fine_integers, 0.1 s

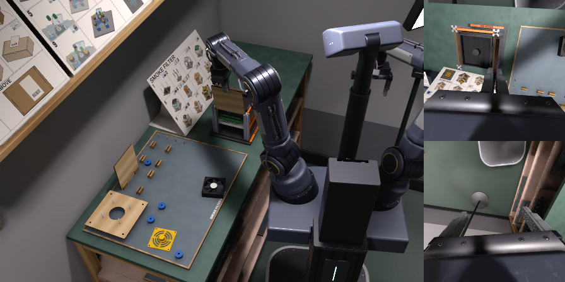R 362 -105 274, 0 0 -100, 0 100 0, 110. L 330 422 287, 18 -5 -98, -95 26 -19, 5. Base. Camera -1021 200 1345, 70 15 -70, 15 -99 -7
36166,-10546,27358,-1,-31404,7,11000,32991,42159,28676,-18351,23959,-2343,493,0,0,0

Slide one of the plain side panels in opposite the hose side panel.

36175,-10537,27354,0,-31408,5,11000,34815,41733,28691,-18857,24624,-870,2,1,4,0
